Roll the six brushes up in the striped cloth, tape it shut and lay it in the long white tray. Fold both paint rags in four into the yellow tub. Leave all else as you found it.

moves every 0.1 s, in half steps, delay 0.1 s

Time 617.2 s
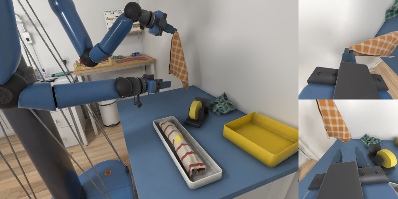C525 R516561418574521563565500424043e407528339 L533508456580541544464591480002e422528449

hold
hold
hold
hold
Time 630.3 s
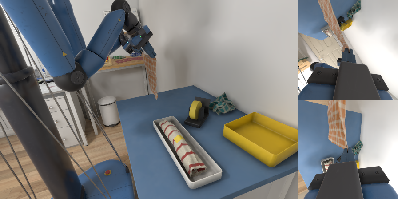C525 R504532434547583530572444542002e437529365 L487531484562531428568433529002e405530463

hold
hold
hold
hold
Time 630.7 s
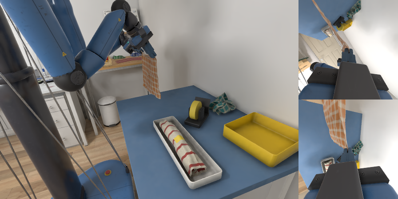C525 R504532434547583530572444542002e437529365 L487531484562531428568433529002e405530463

hold
hold
hold
hold
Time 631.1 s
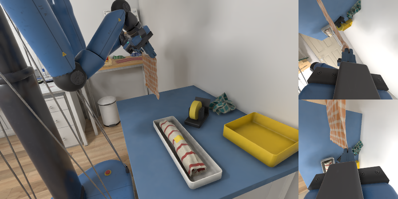C525 R504532434547583530572444541002e437529365 L487531484562531428568433529002e405530463

hold
hold
hold
hold
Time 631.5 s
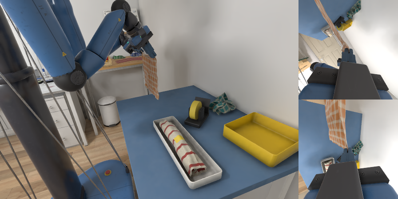C525 R504532434547583530572444541002e437529365 L487531484562531428568433529002e405530463

hold
hold
hold
hold
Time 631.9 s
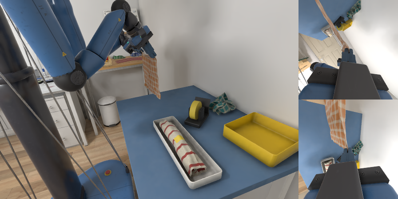C525 R504532434547583530572444541002e437529365 L487531484562531428568433529002e405530463

hold
hold
hold
hold
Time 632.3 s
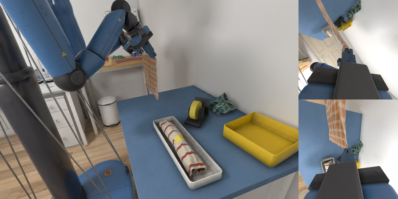C525 R504532434547583530572444541002e437529365 L487531484562531428568433529002e405530463

hold
hold
hold
hold
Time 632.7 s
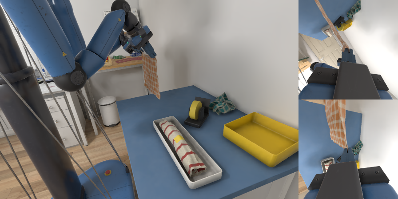C525 R504532434547583530572444541002e437529365 L487531484562531428568433529002e405530463

hold
hold
hold
hold
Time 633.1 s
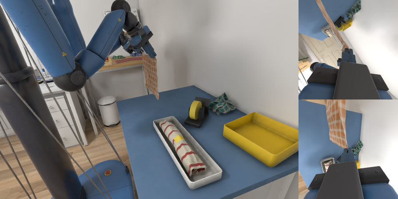C525 R504532434547583530572444541002e437529365 L487531484562531428568433529002e405530463

hold
hold
hold
hold
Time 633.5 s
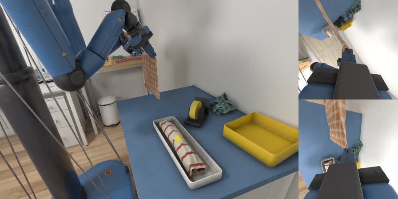C525 R504532434547583530572444541002e437529365 L487531484562531428568433529002e405530463

R497514496498500502500 L497514496498500502500
R496526493496502503500 L497526495496500503500
R498530490496502503500 L497530495495500505500
R498528492497500505500 L497530495495500505500
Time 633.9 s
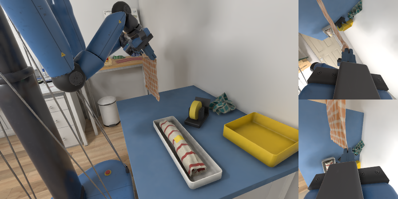C525 R504535433546584528573446542002e436530363 L487534484562531427569434530002e404531463

R498528492497500505500 L499528494497500505500
R499526494497502505500 L499526496497500505500
R499524496 L500524498497502505500
R500524500496500503500 L500522500497502505500
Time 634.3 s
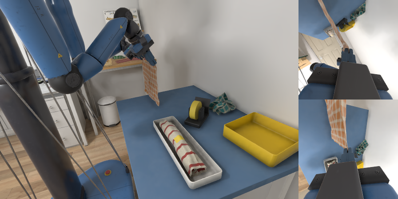C525 R504541431544586526575449542002e435530362 L486540482560531426571437532002e404531462

R504522501497500505500 L504522501
R511520502497502505500 L511520504498500502500
R517518505 L517518505
R522518508498500502500 L522518506498500502500
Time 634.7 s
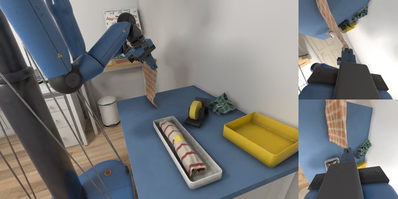C525 R505546431541588524577452543002e435530362 L487545483559531425573440533002e405530463

R526516507497500505500 L526518509499500504500
R528516509497500505500 L529516510499500504500
R530516508497502505500 L531516510498500502500
R530516508497502505500 L531516510498500502500
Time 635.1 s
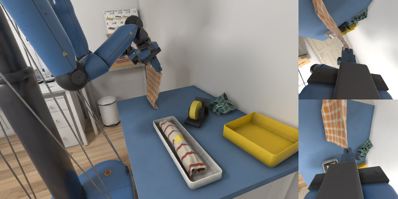C525 R510550433539590522578455543002e439529365 L493549485558531424574442533002e409530467

R528516509 L528516509498500502500
R526516509498500502500 L526516507498500502500
R522516506498500502500 L524516507
R522516506498500502500 L522518508
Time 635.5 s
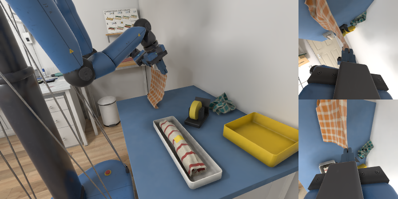C525 R517554435536591520580459543002e443528369 L500553487557531424575444533002e413528472

R520516506 L520518506502502500500
R520516506 L520518506
R520518506500502500500 L520516506502502500500
R519518504 L519516504504502499500
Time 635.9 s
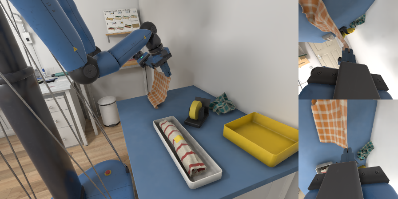C525 R522558437535592519581460544002e446526371 L504557488556531423576443532002e418527475

R517516505 L520518506
R517516505 L518518507502502500500
R517516505 L518516507502502500500
R518518507 L517516505504502499500
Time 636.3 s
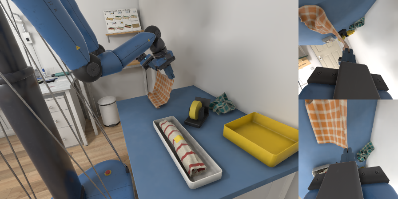C525 R526562438536592519581460543002e449525373 L509561489555532423576442530002e422525479

R517518505 L517518505
R517516505 L518518507502500500500
R517516505 L518516507502502500500
R515518505500502500500 L518516507504502499500
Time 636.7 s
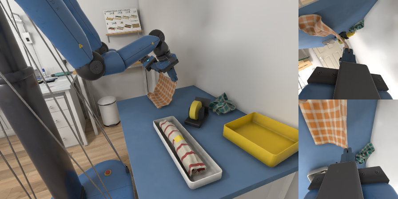C525 R530566439536592519581460543002e451524374 L513566491554533423576441528002e426522482

R515518505 L515518505
R515514503 L513516503502502498500
R509508502 L509508502
hold
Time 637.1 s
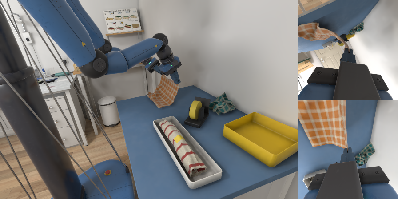C525 R533570440536592519581460542002e453523376 L516569492554534423575440526002e431519486

hold
hold
hold
hold
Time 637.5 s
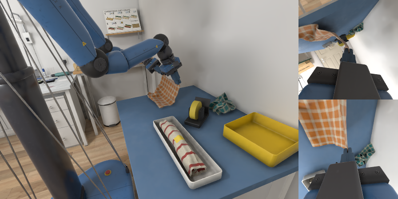C525 R534571441536591519581460542002e454523376 L517570492553534423575439525002e432519487

hold
hold
R506500501 L509500502
R513500503 L517500505
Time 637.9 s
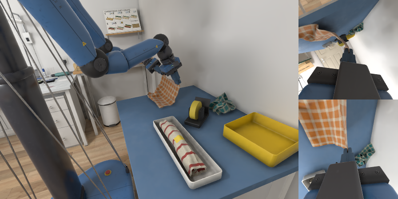C525 R534571441536592519581460542002e454523376 L517570492553534423575439526002e432519487

R515502505 L522502506
R515502505 L522504508
R515502505 L522502508
R513500505 L520502508
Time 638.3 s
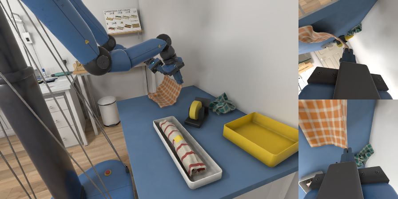C525 R537571442536592518581460542002e456522378 L522570494553534422575439526002e437515490

R513500505 L520502506
R513500503 L520502506
R513500503 L520504506
R513500505 L517502505
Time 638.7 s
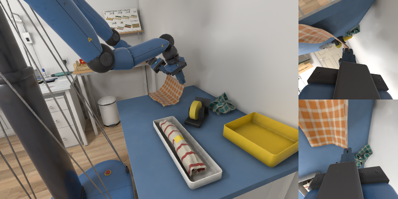C525 R540572443536592518581460542002e459520379 L526571495554534423575439526002e444508495

R509500502 Le529462523
R502500500 L502500502
hold
hold
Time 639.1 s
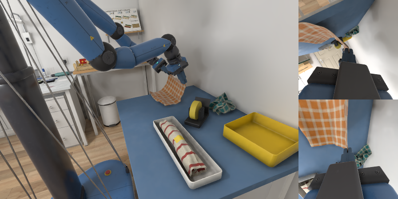C525 R542572443536592518581460542002e460519380 L528571496553534423575439526002e450500500

hold
hold
hold
hold
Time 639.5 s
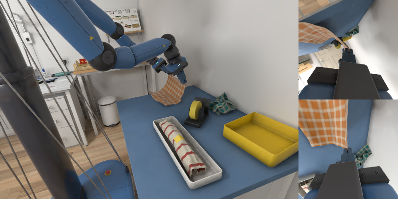C525 R542572443536591519581460542002e460519380 L528571496554534423575439525002e450500500

Le490516492
Le480534484
R500498500 L500498500e475542479
Re500514500 L500496500e475546479
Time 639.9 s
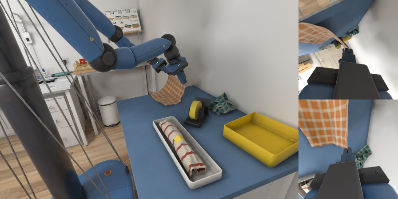C525 R542572443536591519581460542002e460520380 L528571496553534423576440525002e448503499

Re500518500 Le476548480
R500498500e500524500 Le478550480
Re502528502 Le480552482
Re502532502 Le480554484
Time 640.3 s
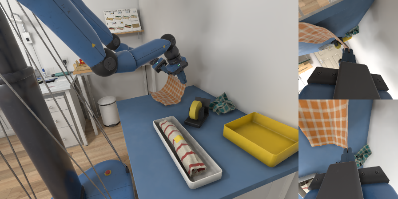C525 R542572443536591519581460542002e460524380 L528571496553534423575440525002e443514494

Re503534504 Le483554485
Re505534503 Le485554487
Re505536505 Le487552488
Re505536505 Le490552490
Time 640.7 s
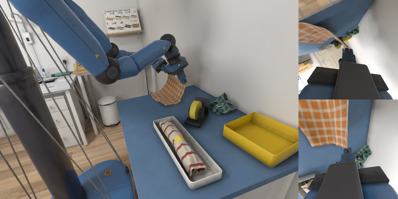C525 R542572443536591519581459542002e461532381 L528571496554534423575439525002e440526491

Re507536505 Le490550492
Re507536507 Le493548493
Re507534507 Le495546495
Re507532507 Le495542497
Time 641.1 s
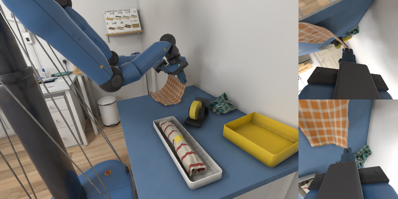C525 R542572443536591519581460542002e463540382 L528571496553534423575440526002e437538489

Re507530507 Le498538498
Re507526507 Le498534498
Re507524505 L498500500e498530498
R500500500e505520505 Le500526500
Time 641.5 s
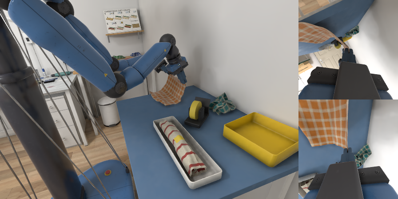C525 R542572443536591519581460542002e464547384 L528571496554534423575439525002e437547488

Re505516503 L500500498e500520500
Le500514500
R500502498
hold
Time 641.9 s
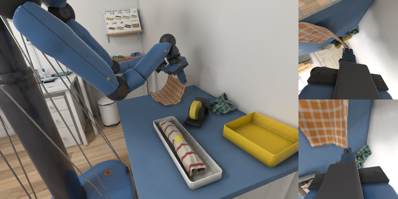C525 R542572443536592519581460542002e466550385 L528571496553534423575439526002e437551488

hold
hold
R489506498502500498500 L489506498503504495500
R481512498503500493500 L479512496506506489500
R479512496503500493500 L474512493507508484500
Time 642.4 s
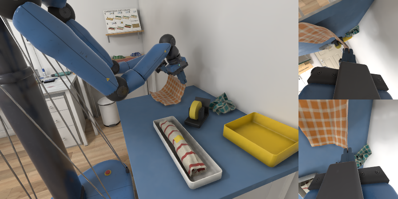C525 R541572443536591519581459542002e464551384 L527571495553534422575438524002e436552488

R478512494503500493500 L474510493509510484500
R478512494503500493500 L476512493507508484500
R479514496503500493500 L476514493507508486500
R481514496505498493500 L476512495507508486500
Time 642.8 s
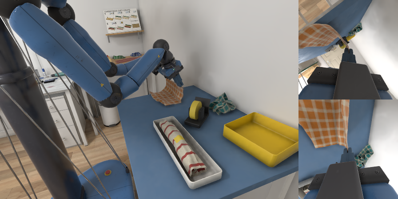C525 R536575442541589521579454541002e458555380 L522574494552532421568428516002e432554486

R481514496505498493500 L476512495507508484500
R481514496503500493500 L476514493507508484500
R481514496503500493500 L476514493507506486500
R480516494505500493500 L476514493507504486500
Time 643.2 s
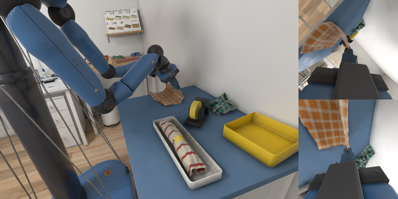C525 R532578441546586524576448540002e452559376 L516577493551531420560420508002e429556484

R481516496505498493500 L476514495507506484500
R481516496505498493500 L476516495507506484500
R481516496505500493500 L478516492507504486500
R481516496502500491500 L478516492507504486500
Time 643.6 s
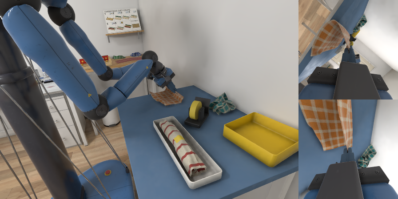C525 R528582440550582527573443538002e446562371 L511581491551529419550414501002e425558482

R483514495502498491500 L478514494507506486500
R483514495505498493500 L480514494507506486500
R485514495505500493500 L482514493507504486500
R485514497505500493500 L483514495505504487500
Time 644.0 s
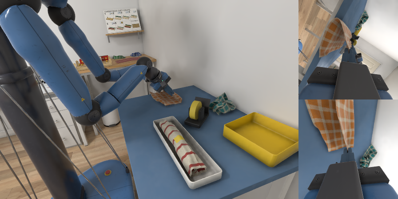C525 R524585439555578530569438537002e440564366 L506584490551528419541409494002e422560479

R485514497503498493500 L483514497506502489500
R487514497503498495500 L485514495504502491500
R489512496503500495500 L485514495504502491500
R487514497501500496500 L485514497504502491500
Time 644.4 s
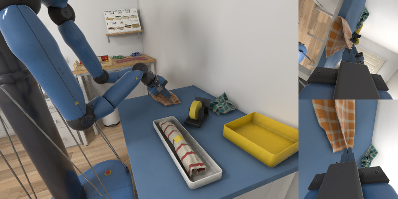C525 R521588438558575532566434536002e436565362 L503587489552527419533406489002e419561477

R487514498503498495500 L485512497504500491500
R489514498503498495500 L487512497505500493500
R489512496503500495500 L487512497505502493500
R489512496503500495500 L487512497504502491500
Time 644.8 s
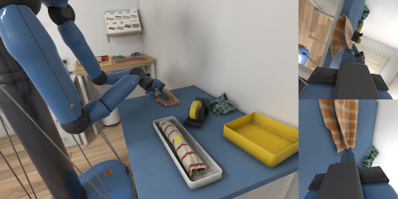C525 R518592438560572534563431535002e432566358 L500590488554527420526405486002e416562475

R489512498503500495500 L489514496504502491500
R491512498501500496500 L489512496504502491500
R491512498501498496500 L489512498504502491500
R494510499503498495500 L491512498504500491500
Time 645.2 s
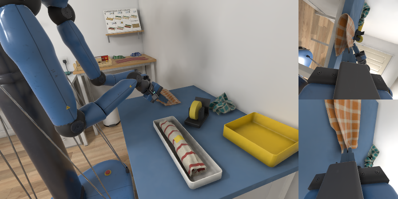C525 R516594437563570535561428534002e430566355 L497593487554526420520404483002e415563474

R494510499503500495500 L491510498505500493500
L494506499
R498502498 L498502500500502498500
hold
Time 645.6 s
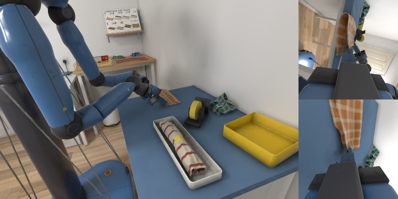C525 R515596437565567537558426533002e428566353 L495595487555525420515403480002e414563473

hold
hold
hold
hold
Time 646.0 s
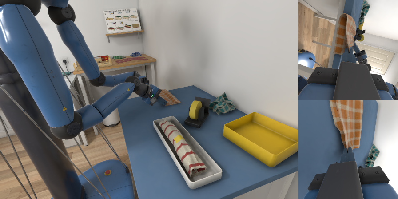C525 R515597437564567537559426533002e428566353 L495596487555524420514403480002e414563474

hold
hold
hold
R498500500 L496500499
R496500499 L493500497
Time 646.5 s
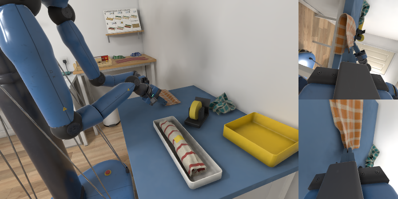C525 R515597437564567537559426533002e428566353 L495596487555524420514403480002e414563474

R493500497 L493500497
R493500497 L493500497
R496500499 L496500499
R498500500 L498500500
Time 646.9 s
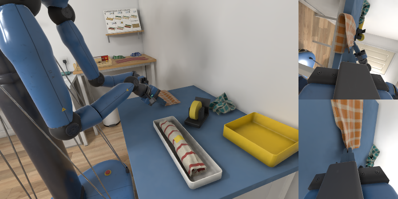C525 R513597436565567537558426533002e427566352 L494596486555524420514403480002e413564473

hold
hold
R500500500500500500512 L500500500500500500514
hold
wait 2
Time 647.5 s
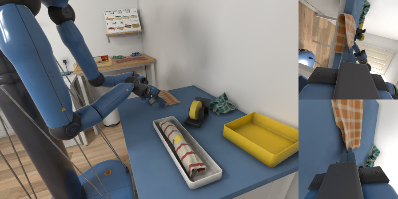C525 R513597436564567537559426533011e427566352 L494596486555524420514403480002e413564473

hold
hold
hold
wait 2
R495496495 L489496508
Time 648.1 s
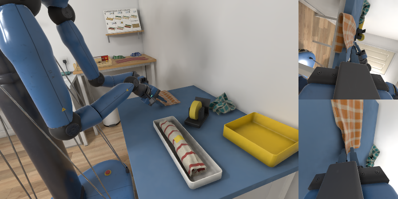C525 R513597436565567537558426533014e427566352 L494596486555524420514403480016e413564473

R490494490 L481492518500500500503
R487492488 L480492520
R487490488500500498503 L486492519
R488488490 L489494518
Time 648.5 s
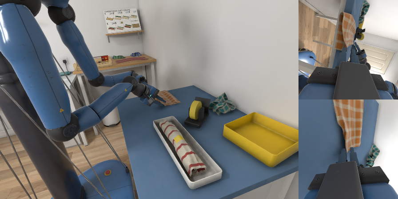C525 R512596435564567537559426533014e426566350 L491595489555524420514403480016e412564473

R486488491 L493496518500500500505
R485486489500500502500 L495496515
R483484489501500504504 L499496515498502498506
R480480490503500504500 L507496513498506498500
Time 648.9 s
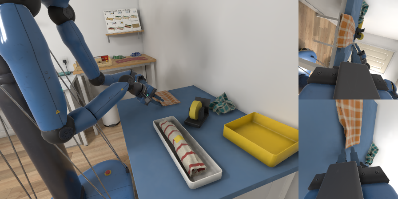C525 R508593432565567537558426533017e424566347 L489594493555524420514403480024e413563476

R478478492503500504500 L513496514498508498506
R478474492503500504500 L519498514495508497500
R480472490503502504504 L524498516495506497506
R482472489501502504500 L523498514498506498500
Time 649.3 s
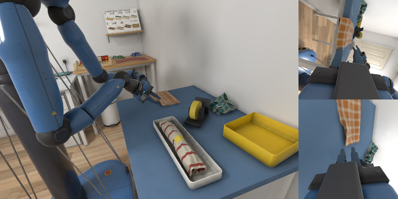C525 R504588430563568538560427531020e422566345 L491593497551521416511402482036e418560482

R484470491503500504500 L522496510498506498503
R488468492503500505500 L520496506495506497500
R492468491505500505500 L517496505495506497500
R496466491505500503500 L515496505496506499500
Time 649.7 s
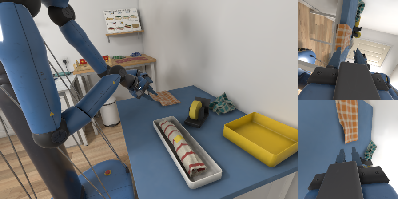C525 R500581428561569539563428530024e421566343 L496592499547517413508401485045e424556489

R496466489505502503504 L515496503496506499504
R496466489505502503500 L515494501495506497500
R498466488505500505505 L515494501495506497500
R499464486507500505500 L513494502495506497500
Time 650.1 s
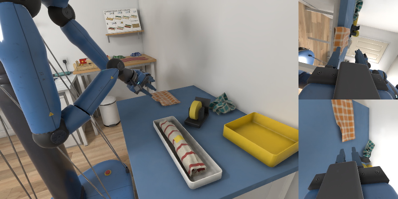C525 R499574426559569541565429526024e421566343 L500592500543513411506401488049e430552494

R499462486507502503500 L512494500496504499503
R501462485505502503500 L512494498496504499500e522484516
R503462485505500503500 L512494498495506497500e524480518
R502478491503500504500 L508494498e517486513
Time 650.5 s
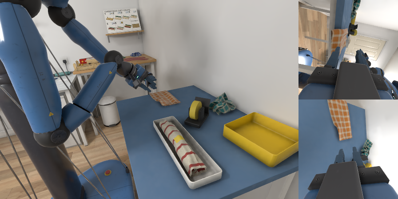C525 R499566423557569544568430522029e421566345 L503590500540509409504400492052e435547499

R500494498 Le505496503
hold
hold
L498500500
